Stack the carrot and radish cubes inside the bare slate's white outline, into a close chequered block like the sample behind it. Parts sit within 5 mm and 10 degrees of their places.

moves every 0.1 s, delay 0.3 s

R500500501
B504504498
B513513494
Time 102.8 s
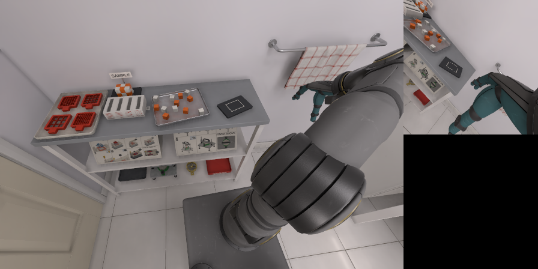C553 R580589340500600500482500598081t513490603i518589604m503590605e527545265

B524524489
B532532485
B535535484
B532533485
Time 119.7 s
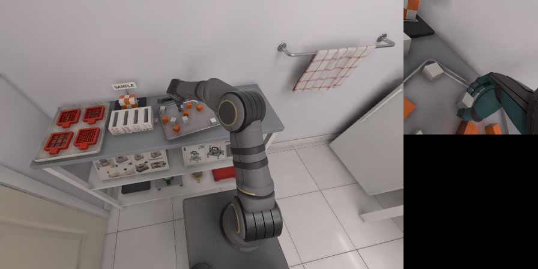C554 R474643397500600500496500600038t512514605i518565605m504564605e524566314

Rt501505500i500495500m500495500
R501500500
Rt500505500i500495500m500495500
Rt500504500i500496500m500495500
Rt500504500i500496500m500495500
Rt500504500i500496500m500495500
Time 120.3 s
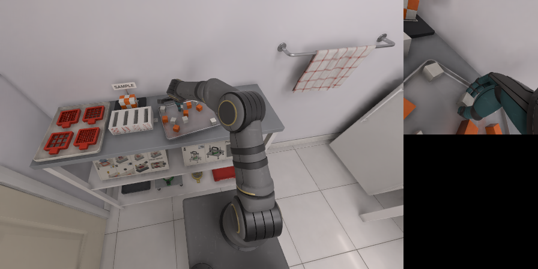C554 R474643397500600500496500600030t513518605i518561605m504560605e524567314

Rt500505500i500496500m500495500
Rt499500500i500496500m500501500
Rt500503499i500499499m500499499
Rt500509498i499496499m500497499
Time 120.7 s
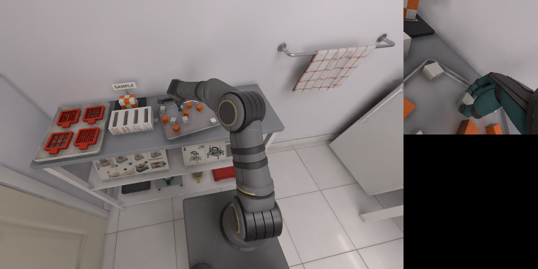C554 R474643397500600500496500600022t513521605i518556605m504555605e524566314

Rt501515496i499494498m500495498
R501497500i499492498
R501487500t501514496i500491498m500494498
R503475500
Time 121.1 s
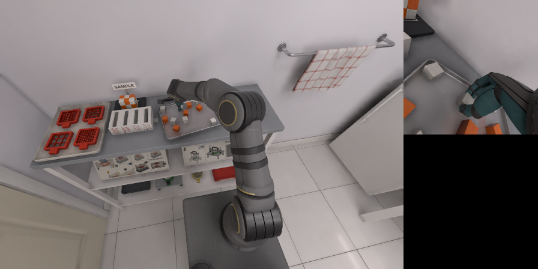C554 R474643397500600500496500600020t513522605i518555605m503555605e524566314

R513464500500497501500
R528460501499494500500
R547467500499491500500
R561477499499488500500
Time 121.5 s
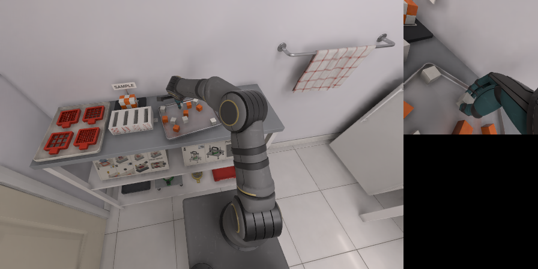C554 R474638397500600500496500600018t513524604i518554605m503554605e524565313

R571487498500487500500
R574492497500486500500e548490481
R575495495500486500500e550496482
R575497493499486500500
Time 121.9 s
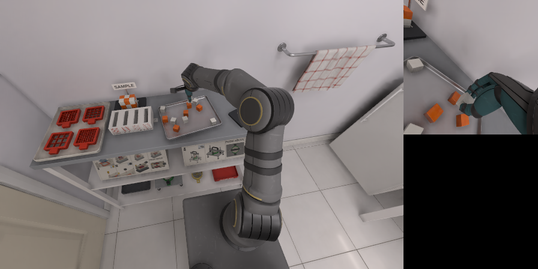C554 R490628396500600500485500599018t513524604i518554605m503554605e534559308

R574500491499486500500
R574502489499486500500
R573505488500486501500
R573508486500486501500
